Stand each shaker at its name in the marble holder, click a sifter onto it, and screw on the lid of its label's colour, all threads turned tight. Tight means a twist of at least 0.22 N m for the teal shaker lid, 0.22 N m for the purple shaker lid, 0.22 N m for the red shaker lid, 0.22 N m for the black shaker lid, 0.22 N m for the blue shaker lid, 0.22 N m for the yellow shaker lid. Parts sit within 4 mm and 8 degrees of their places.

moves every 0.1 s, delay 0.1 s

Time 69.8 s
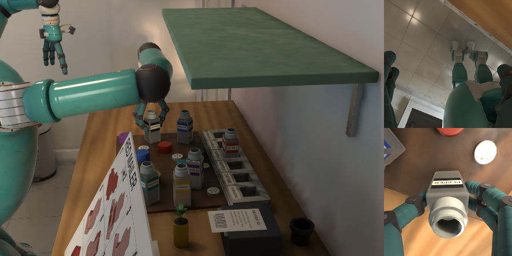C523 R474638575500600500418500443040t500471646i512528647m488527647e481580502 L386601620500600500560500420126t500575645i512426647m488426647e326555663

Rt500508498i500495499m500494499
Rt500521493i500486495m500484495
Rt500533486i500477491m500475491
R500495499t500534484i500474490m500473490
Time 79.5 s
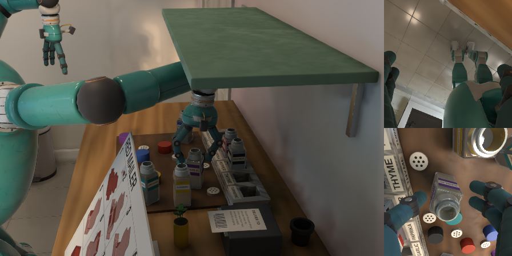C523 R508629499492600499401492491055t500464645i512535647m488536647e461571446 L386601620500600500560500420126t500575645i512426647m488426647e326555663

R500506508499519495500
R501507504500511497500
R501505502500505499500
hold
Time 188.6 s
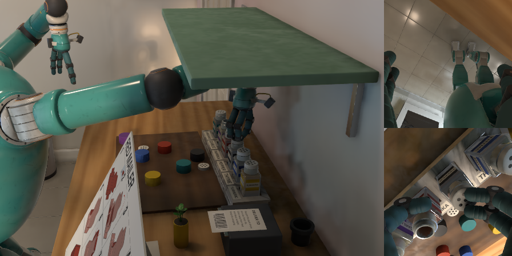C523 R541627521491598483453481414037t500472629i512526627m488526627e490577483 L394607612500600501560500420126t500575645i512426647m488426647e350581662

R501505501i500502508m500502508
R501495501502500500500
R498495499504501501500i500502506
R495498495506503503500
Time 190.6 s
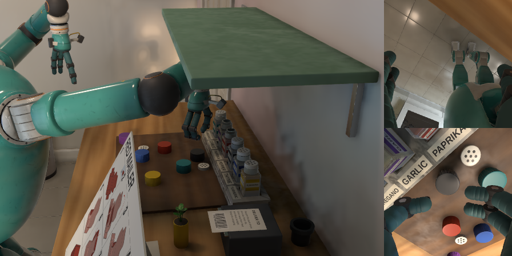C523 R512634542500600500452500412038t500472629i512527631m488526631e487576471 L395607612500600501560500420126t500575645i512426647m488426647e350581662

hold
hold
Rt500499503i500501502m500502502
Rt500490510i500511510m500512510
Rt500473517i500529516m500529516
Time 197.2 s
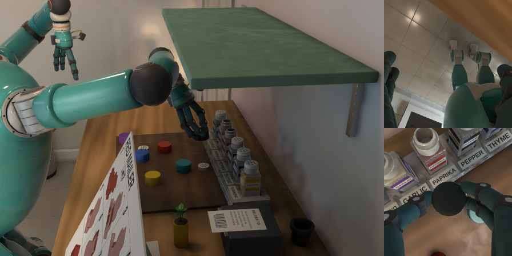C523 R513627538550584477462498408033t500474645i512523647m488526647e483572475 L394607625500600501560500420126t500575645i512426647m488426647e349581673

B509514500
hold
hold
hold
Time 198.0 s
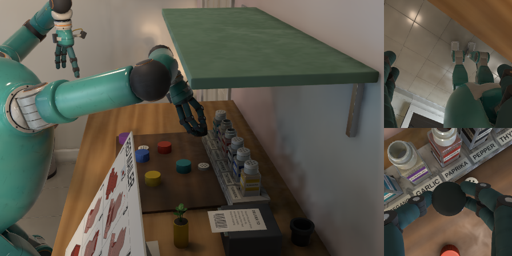C523 R513626544550584477462498408033t500474645i512523647m488526647e482572482 L393607631500600501560500420126t500575645i512426647m488426647e348581681

R501499498
R505496492500499500500
R510492483501498500500
R515488473501498500500
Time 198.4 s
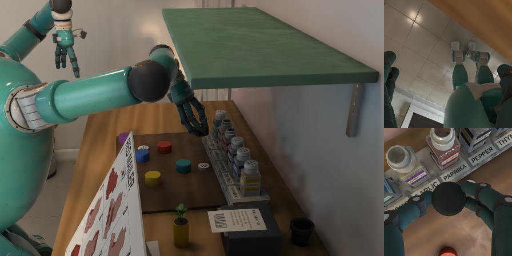C523 R514625541550584478463498407033t500474645i512523647m488526647e481572481 L393607631500600501560500420126t500575645i512426647m488426647e348581681

R519485467501498500500
R522485466501497500500
R522487468501497500500
R519491475501498500500
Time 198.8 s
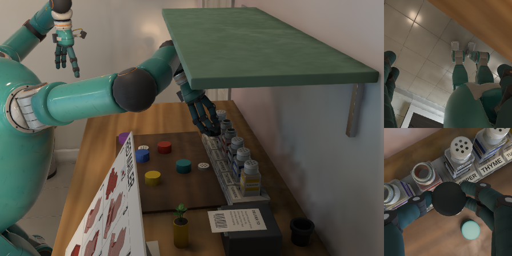C523 R523619527551584481466499406033t500474645i512523647m488526647e475573468 L393607631500600501560500420126t500575645i512426647m488426647e348581681

R514495482501499500500
R507498491
R502499498
hold
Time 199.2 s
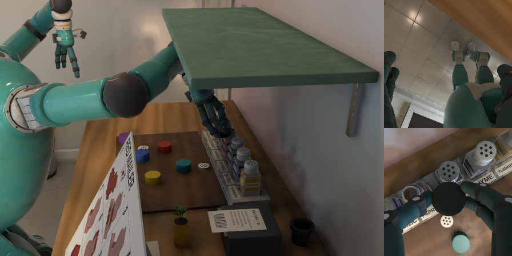C523 R528617520551584483468500405033t500474645i512523647m488526647e471573462 L393607631500600501560500420126t500575645i512426647m488426647e348581681

hold
R511500496
R522500492500499500500
R525500491
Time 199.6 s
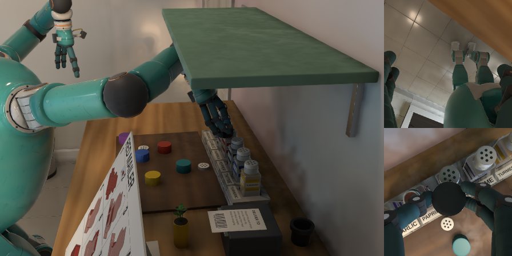C523 R529617520551584483467500405033t500474645i512523647m488526647e471574462 L393607631500600501560500420126t500575645i512426647m488426647e348581681

R521500492
R513503495501500503500
R505506499502500505500
R501510500
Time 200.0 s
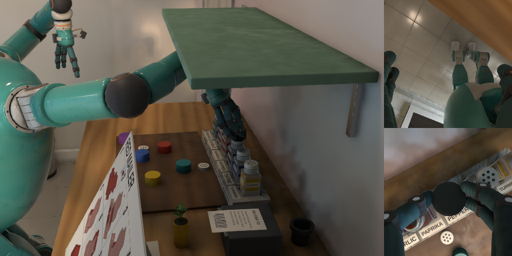C523 R538617516549585483468500405033t500474645i512523647m488526647e472574462 L393607631500600501560500420126t500575645i512426647m488426647e348581681

R500512500
R500515500
R500518500
R500518500
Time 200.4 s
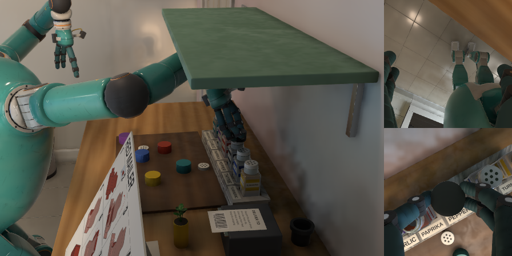C523 R538619516548586484468500405033t500473645i512522646m488526645e472574463 L393607631500600501560500420126t500575645i512426647m488426647e348581681

Ri500476491m500474492
hold
hold
R499505499500500499500
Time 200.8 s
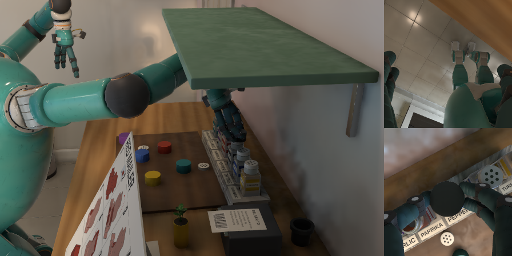C523 R538620516548586484468500405033t500473645i512521645m488525644e472574463 L392607631500600500560500420126t500575645i512426647m488426647e348581681

R497495498499500497500
R498495499500500497500
R500497499
hold
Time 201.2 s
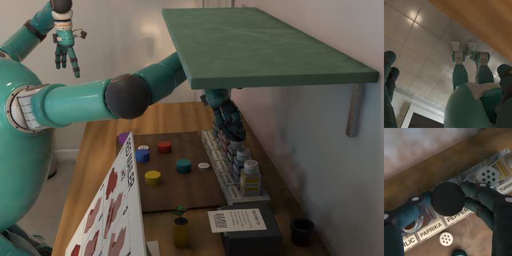C523 R538618516551584483469499405033t500473645i512522646m488526646e472574462 L393607631500600501560500420126t500575645i512426647m488426647e348581681

hold
hold
R501502500501501503500
R502504499502501505500
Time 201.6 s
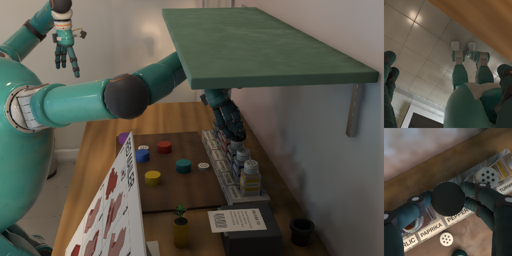C523 R538618516550585483468500405033t500474645i512522646m488526646e471574462 L393607631500600501560500420126t500575645i512426647m488426647e348581681

R501505499i500475490m500473490
R500506500501500501500
R500508500
R500500500500500500500
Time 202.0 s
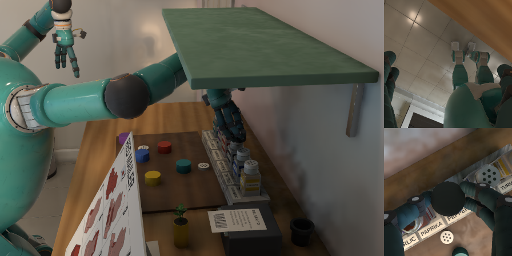C523 R538619516547587484468501405033t500473645i512522646m488526645e472574462 L393607631500600501560500420126t500575645i512426647m488426647e348581681

L501500500
R501501500500500500500
hold
R500501500
hold
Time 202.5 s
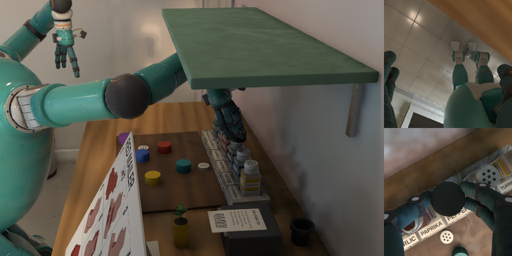C523 R538619516547587484468500405033t500473645i512522646m488526645e472574462 L393607631500600501560500420126t500575645i512426647m488426647e348581681

hold
hold
R499500499
R499501499
R500504499500500501500
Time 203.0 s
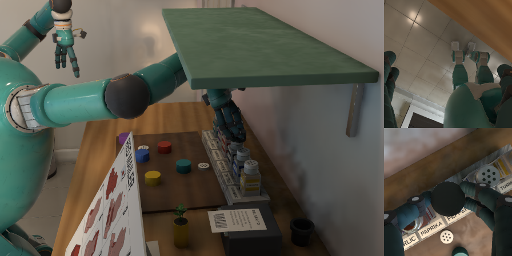C523 R538619516547587484468500405033t500473645i512522646m488525645e472574462 L393606631500600501560500420126t500575645i512426647m488426647e348581681

R500505500
R500505501
R500506501
R500506500
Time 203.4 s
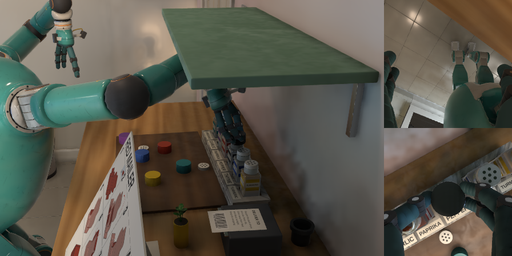C523 R538621516546587484468500405033t500473645i512522646m488526646e472575462 L393606631500600501560500420126t500575645i512426647m488426647e348581681

R500506499
R500506499
R500505500
hold
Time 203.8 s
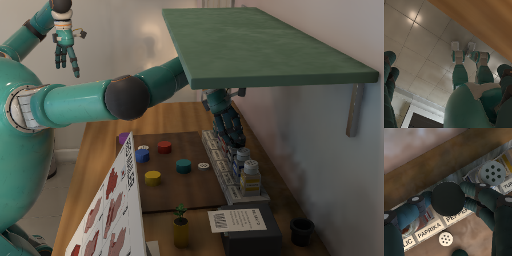C523 R538623516546587484468500405033t500473645i512522646m488526646e472575462 L393606631500600501560500420126t500575645i512426647m488426647e348581681

hold
R500502501t500529489i500478492m500476492
R498501502t500512497i500490498m500490498
R499501502t500499500i500501500m500501500
R499501501500497501500t500498500i500502500m500502500
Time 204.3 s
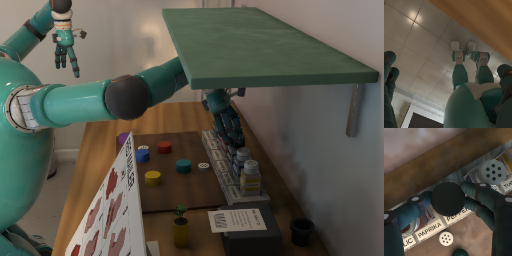C523 R538623516546587484468500405034t500473645i512523646m488526646e472575462 L393607631500600501560500420126t500575645i512426647m488426647e348581681

R500502500501484507500t500497500i500503500m500503500
R501504499502470514500t500497500i500503500m500503500
R502503498502464517500t500496500i500507500m500504500
R502502499500463517500
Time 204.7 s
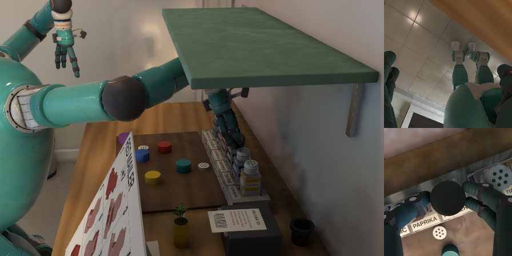C523 R537624516539592495490499401041t500470645i512526646m488529646e470575460 L393607631500600501560500420126t500575645i512426647m488426647e348581681

R502502500498467516500
R502502501496474516500
R503501501494485516500
R503500501493491514500
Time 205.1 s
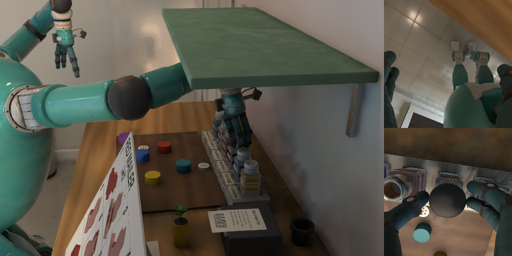C523 R538625516517598506533500406048t500467645i512532646m488532646e474576464 L393606631500600501560500420126t500575645i512426647m488426647e348581681

R501500501495482508500e510499518
R499500500498468503500
R499499499500456500500
R500500499501449499500
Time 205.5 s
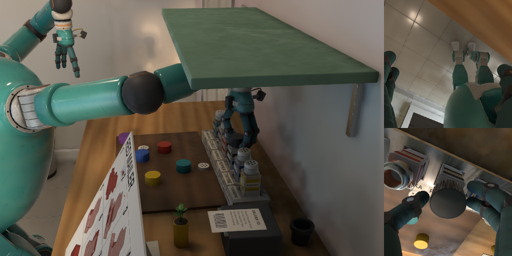C523 R538625516499600500562500422048t500467645i512532646m488532646e479576472 L393607631500600501560500420126t500575645i512426647m488426647e349581681

R500501499501446499500
R500501500501446500500e499497500
R500500500500449500500
R500499500500457499500
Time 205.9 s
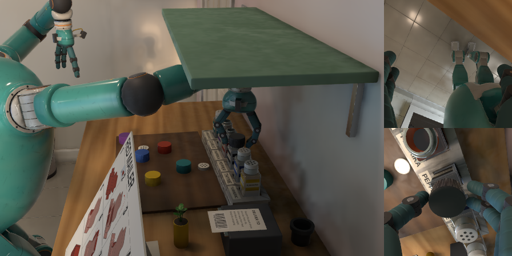C523 R538626516500600500599500489048t500467645i512532646m488532646e479576472 L393607631500600501560500420126t500575645i512426647m488426647e348581681

R500500499500475500500
R500500499500491500500
hold
hold
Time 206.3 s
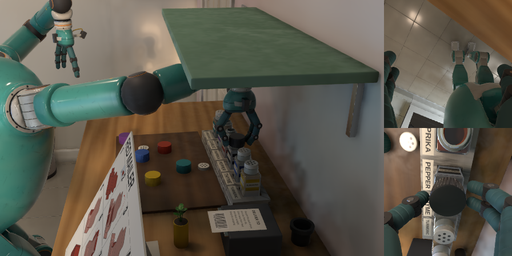C523 R538625516500600500595500530048t500467645i512532646m488532646e479576472 L393607631500600501560500420126t500575645i512426647m488426647e348581681

Rt500503500i500496500m500497500
R499500501t500504500i500495500m500496500
Rt500504500
Rt500504500i500495500m500496500
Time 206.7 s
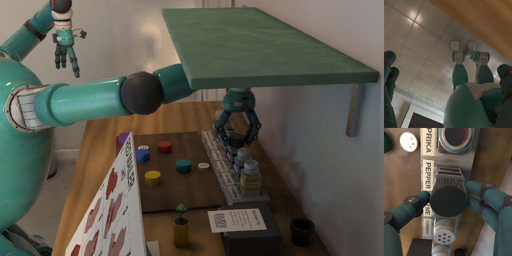C523 R537625516500600499595500530043t500469645i512529646m488529646e478576472 L393607631500600501560500420126t500575645i512426647m488426647e348581681

Rt500504500i500495500m500496500
R500500500500503500500t500504500i500495500
R500500500501517501500t500499500i500501500m500500501
R500500500501533501500t500512497i500491498m500492499
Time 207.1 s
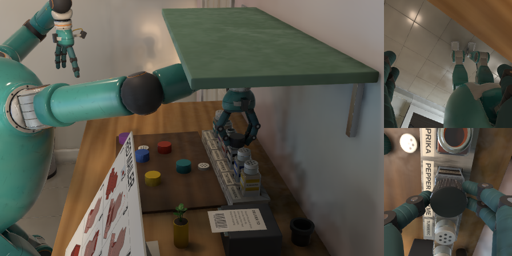C523 R537625516500600500597500525037t500472645i512526647m488527646e478576472 L393607631500600501560500420126t500575645i512426647m488426647e348581681

R500500500500545500500t500524491i500481494m500482495
R500500501499551500500t500533485i500473490m500474490
R500500501499554501500m500474490
R500500501500555501500i500473490m500473490
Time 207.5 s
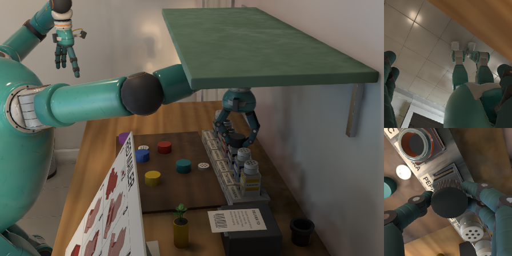C523 R538625516500600500591500458033t500475645i512525646m488526646e478576472 L393607631500600501560500420126t500575645i512426647m488426647e348581681

R500500500500554500500t500531486
R499500500499554500500e499496500
R500500501499555501500
R500500501500555501500
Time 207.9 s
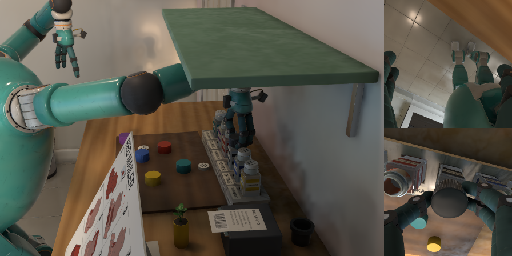C523 R538625516501600500531500405033t500475644i512524646m488526646e478576472 L393606631500600501560500420126t500575645i512426647m488426647e348581681

R500500500500555500500
R500500500499555500500
R501500500499555501500
R501500500500554501500
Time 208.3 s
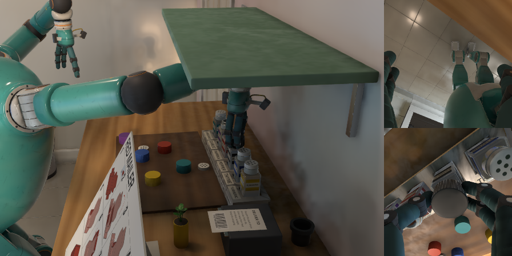C523 R538625516501600500452500412033t500475644i512524646m488526646e478576472 L393607631500600501560500420126t500575645i512426647m488426647e348581681

R500500500500554500500e498495500
R500500500499555500500
R499500500499555501500
R500500500500555501500
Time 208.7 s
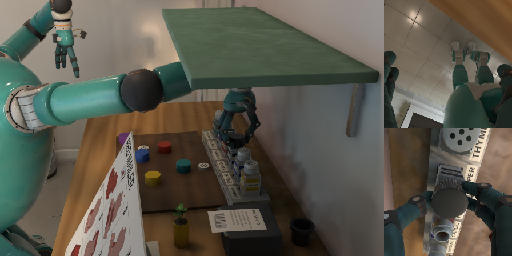C523 R538626516501600500406500465033t500475644i512524646m488526646e478575472 L393607631500600501560501420126t500575645i512426647m488426647e348581681

R500500499500555500500
R499500499499555500500
R499500500499555501500
R499500500500554501500
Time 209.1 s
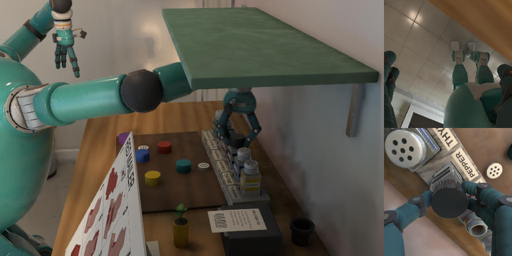C523 R538626516500600499416501554033t500475644i512524646m488526646e478575472 L393606631500600501560500420126t500575645i512426647m488426647e348581681

R499500500500554500500
R499500500500555500500e499496500
R500500500500555501500
R500500501500554501500
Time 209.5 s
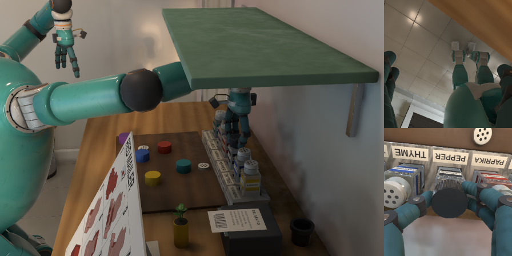C523 R538626516500600499482501598033t500475644i512524646m488526646e478574472 L393607631500600501560500420126t500575645i512426647m488426647e348581681

R500500501500550500500
R499500501500543500500
R500500500500526500500
R500500500500509500500
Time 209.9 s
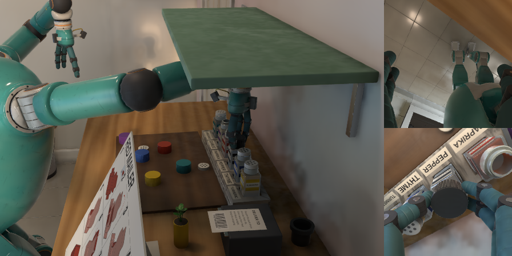C523 R537626516499600500548500588033t500475644i512524646m488526646e478574472 L393607631500600501560500420126t500575645i512426647m488426647e348581681

hold
hold
R500499500t500524491i500479493m500479493
R500498500t500509497i500493498m500493498
Rt500499500i500501500m500501500
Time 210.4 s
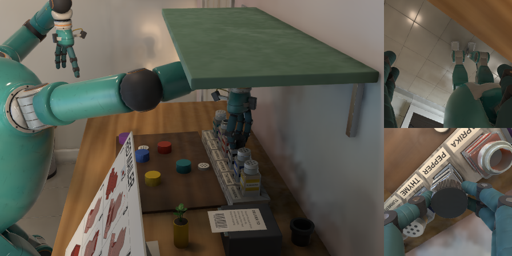C523 R537626516499600500550501586033t500475645i512524646m488526646e478574472 L393607631500600501560500420126t500575645i512426647m488426647e348581681

R500498500500498500500t500498500i500502500m500502500
R500498500501484500500t500497500i500503500m500503500
R501498500501467500500t500497500i500504500m500504500
R501499499500455499500t500496500i500505500m500504500
